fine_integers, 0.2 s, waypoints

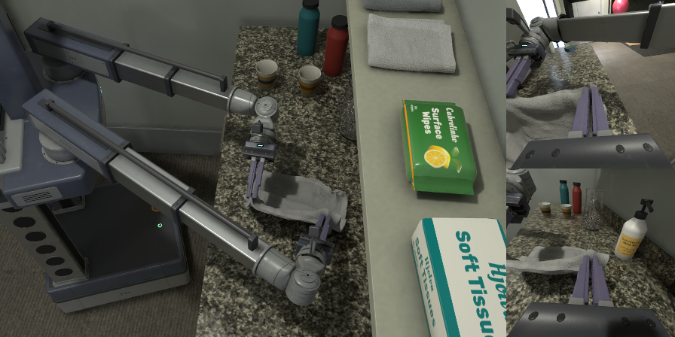R 674 -613 148, 52 78 -35, 83 -55 0, 4. L 517 -497 155, -40 -86 -33, -91 42 0, 4. Camera 364 -1160 1174, 14 58 -80, 97 -25 -1
67359,-61330,14773,-19542,-10519,-13502,418,51712,-49742,15516,10623,-16689,7564,392

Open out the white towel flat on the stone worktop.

66038,-64629,10924,-21051,-11313,-11896,473,50391,-52872,11381,11653,-18310,6697,394
